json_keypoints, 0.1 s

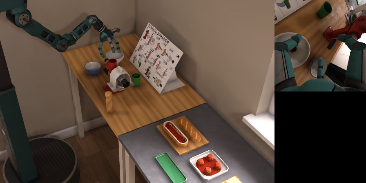R 598 -92 1010, -10 -67 -74, -96 -13 25, 111, tips 0 -64 153, 55 32 153, -55 32 153. Base. Camera -489 -1812 2335, 47 62 -63, 80 -60 0
{"arm": {"points": [609.6, -11.6, 1099.1, 660.8, -82.7, 994.2, 535.2, -100.3, 1026.5], "thumb": [0.0, -64.3, 152.7], "index": [54.7, 31.6, 153.1], "middle": [-55.2, 31.9, 152.8]}, "base": [0.0, 0.0, 0.000]}

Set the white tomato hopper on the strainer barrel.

{"arm": {"points": [630.3, -23.8, 1110.9, 701.2, -53.6, 988.6, 547.2, -93.1, 1015.0], "thumb": [0.0, -79.5, 152.6], "index": [69.2, 40.6, 152.6], "middle": [-69.7, 39.9, 152.8]}}
